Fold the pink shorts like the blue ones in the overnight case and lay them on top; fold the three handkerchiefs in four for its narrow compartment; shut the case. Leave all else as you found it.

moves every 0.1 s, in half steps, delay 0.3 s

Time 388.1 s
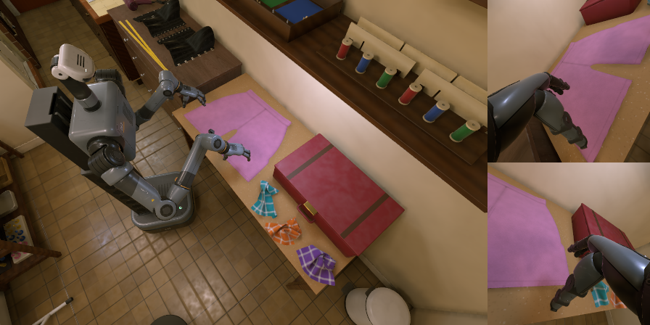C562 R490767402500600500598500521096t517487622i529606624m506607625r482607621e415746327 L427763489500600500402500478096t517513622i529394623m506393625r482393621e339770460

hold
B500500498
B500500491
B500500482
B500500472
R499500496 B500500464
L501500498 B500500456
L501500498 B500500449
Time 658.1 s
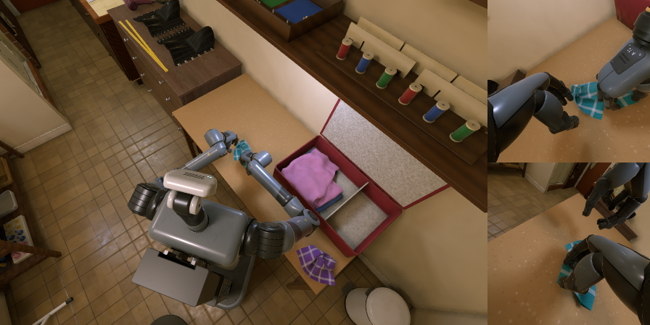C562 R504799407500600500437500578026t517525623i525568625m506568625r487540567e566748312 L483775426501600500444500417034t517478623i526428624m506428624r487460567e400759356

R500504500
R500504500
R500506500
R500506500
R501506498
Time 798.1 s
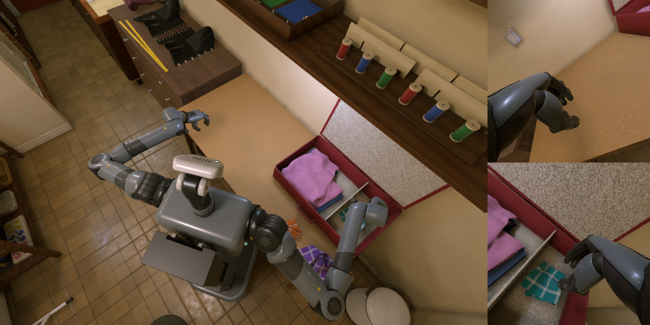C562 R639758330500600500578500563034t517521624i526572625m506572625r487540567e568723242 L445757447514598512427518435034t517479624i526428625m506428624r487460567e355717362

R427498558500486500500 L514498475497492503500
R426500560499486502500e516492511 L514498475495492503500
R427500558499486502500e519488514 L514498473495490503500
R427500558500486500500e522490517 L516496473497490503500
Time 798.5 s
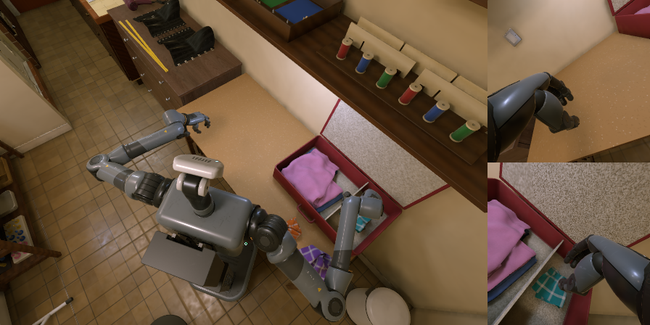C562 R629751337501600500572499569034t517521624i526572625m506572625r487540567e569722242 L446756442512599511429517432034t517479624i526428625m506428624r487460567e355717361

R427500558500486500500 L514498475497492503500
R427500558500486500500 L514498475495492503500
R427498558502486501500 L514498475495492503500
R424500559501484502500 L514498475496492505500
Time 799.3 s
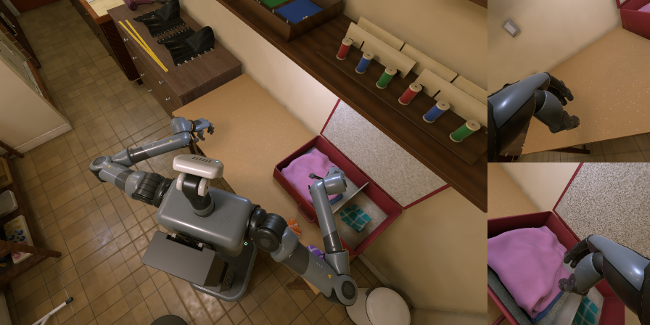C562 R596751363500600500556500583034t517521624i526572625m506572625r487540567e580718252 L452755431506600507438509422034t517479624i526428625m506428624r487460567e356720361

R424500559502484501500 L514498475497492503500e512520508
R427500558501484502500 L515496477497492503500e534574497
R435500552501488502500 L516496480497494503500e571636479
R440498547502488501500e517506570 L514496479497494503500e598650464
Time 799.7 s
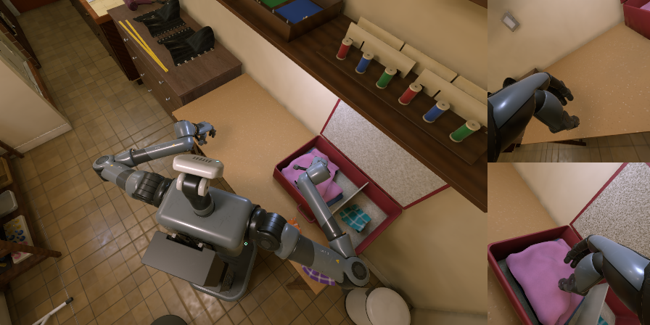C562 R580751375501600500547500588034t517521624i526572625m506572625r487540567e589711265 L455754425504600504444506418034t517479624i526428625m506428624r487460567e358722363

R440498547501488502500 L512496479497492503500e607626462
R434500554501488502500 L513498477499492504500e606596466
R443500546500488500500 L511498482499494504500e582562476
R466498525 L505500491e543526488
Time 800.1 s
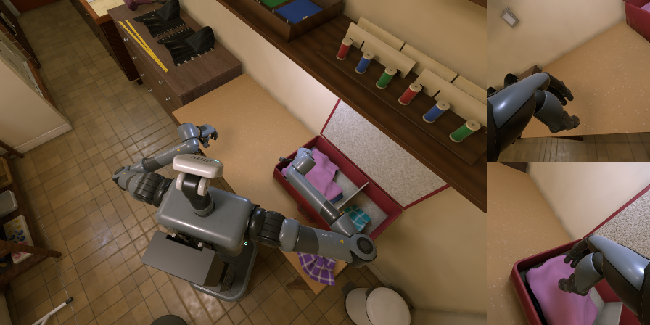C562 R565751387501600500538500592034t517521624i526572625m506572625r487540567e595706281 L458754420502600502449503414034t517479624i526428625m506428624r487460567e371746359

hold
L499500498
hold
hold
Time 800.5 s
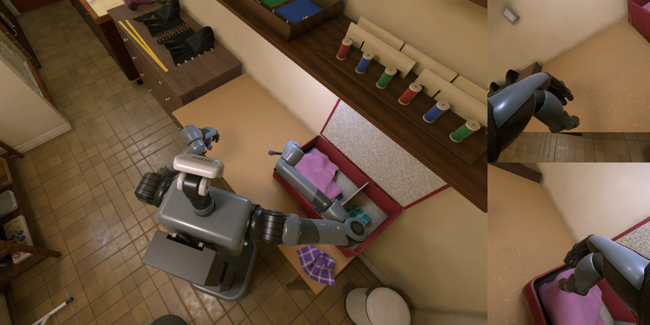C562 R554751396501600500531500595034t517521624i526572625m506572625r487540567e595714296 L460754416500600500453500412034t517479624i526428625m506428624r487460567e388760354

hold
R502500501 L501500502
R502500501 L502500501
hold
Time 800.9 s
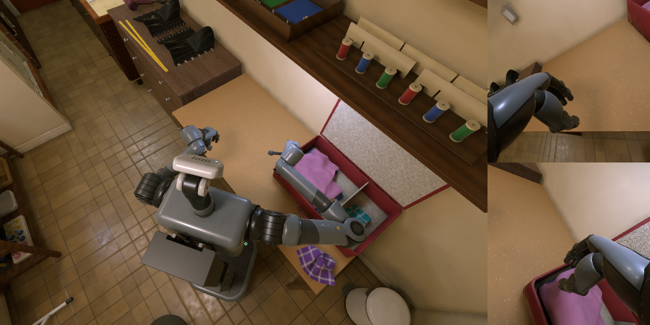C562 R554751395500600500531500595034t517521624i526572625m506572625r487540567e595715295 L459754416500600500453500412034t517479624i526428625m506428624r487460567e388760354

hold
hold
B497500500
B486500500
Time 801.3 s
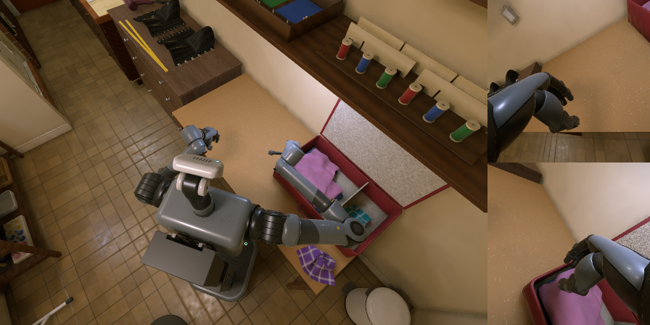C562 R554751396500600500531500595034t517521624i526572625m506572625r487540567e595715295 L460754416500600500453500412034t517479624i526428625m506428624r487460567e388760354

B471500500
B457500499
B449500499
B447500499
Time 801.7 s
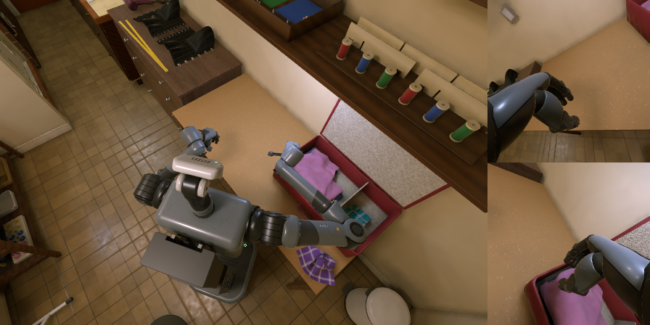C562 R553752393500600499531501595034t517521624i526572625m506572625r487540567e594715293 L459754414500600500453499412034t517479624i526428625m506428624r487460567e387760352

B451500500
B461500500
B475500500
B491500498
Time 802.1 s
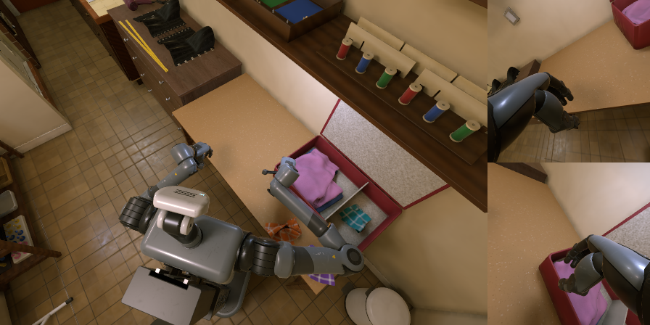C562 R546751370500600500531500595034t517521624i526572625m506572625r487540567e587715273 L451753391500600501453501412034t517479624i526428625m506428624r487460567e381760332

B500500492
B501500481
R502502501 B500500467
B500500455
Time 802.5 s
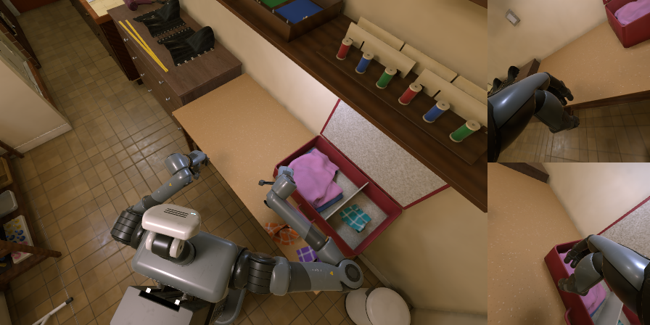C562 R543751362500600500532500595034t517521624i526572625m506572625r487540567e584715262 L449753383500600501452501412034t517479624i526428625m506428624r487460567e377760321

R502498492 L502496494 B500500446
B500500438
B500500432
B500500428
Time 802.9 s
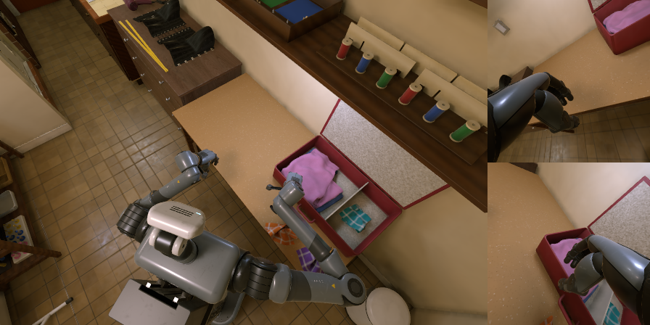C562 R554751352500600500542500591034t517521624i526572625m506572625r487540567e583714251 L462754383500600500443500418034t517479624i526428625m506428624r487460567e383760328

R499498498 B500500424
L501498496 B500500422
B500500424
B500500427
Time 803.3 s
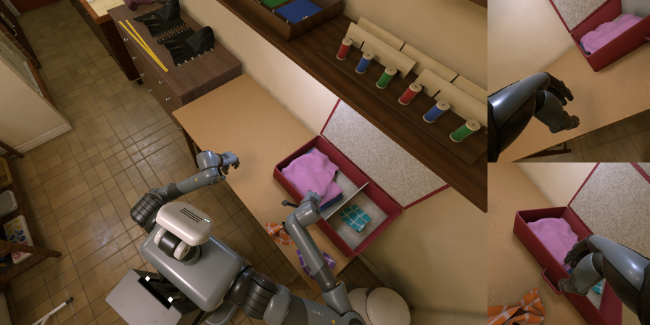C562 R571752329500600500560500580034t517521624i526572625m506572625r487540567e578714225 L488754379500600500427500432034t517479624i526428625m506428624r487460567e397760341

B500500433
L498500501 B500500440
B500500450
B500500460
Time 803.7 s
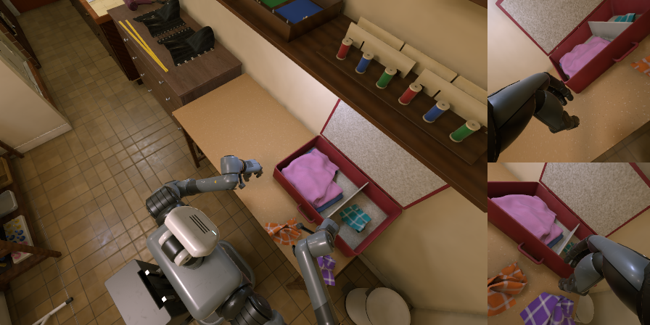C562 R583752301500600500576500565034t517521624i526572625m506572625r487540567e566714197 L513754368500600500414500450034t517479624i526428625m506428624r487460567e417760352

B500500471
R499500504 L498500501 B500500483
L497500503
hold
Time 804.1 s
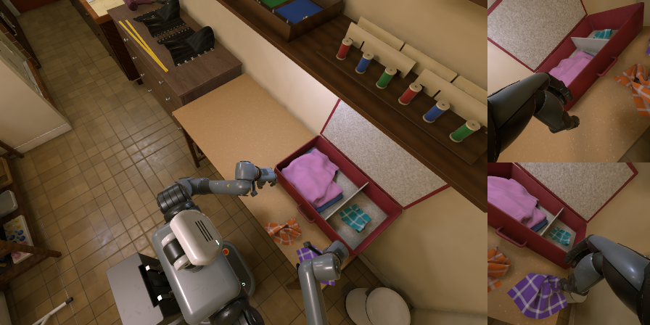C562 R587752282500600500585500553034t517521624i526572625m506572625r487540567e554714180 L528754359500600500407500463034t517479624i526428625m506428624r487460567e432760357

R499500502
hold
hold
hold
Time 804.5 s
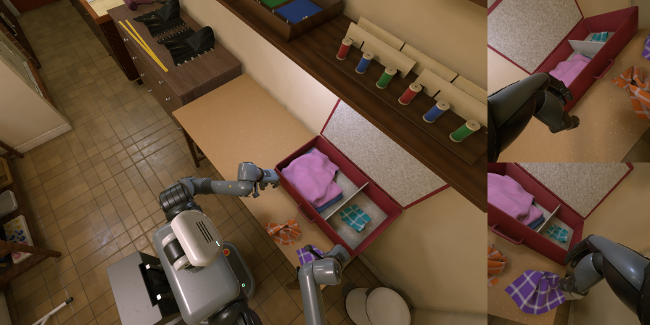C562 R587752280500600500586500551034t517521624i526572625m506572625r487540567e552714177 L529754358500600500406500465034t517479624i526428625m506428624r487460567e434760357

Re502488499
Re505472497
Re506460495
R505504491502494499500t500495500i501505500m500505500 L508504488500502500500
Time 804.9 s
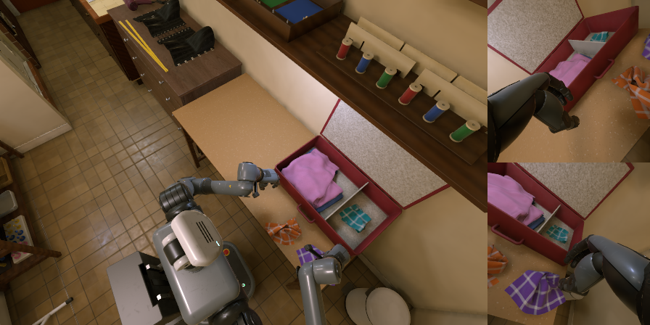C562 R587752280500600500586500551034t517521624i526572625m506572625r487540567e552715178 L529754358500600500407500465034t517479624i526428625m506428624r487460567e434760357

R516514473507484496500 L520514466500506500500
R524522459510478493500 L529518450500508500500
R526522455510474493500 L533518445500508500500
R523522457509474492500 L533518445500508500500
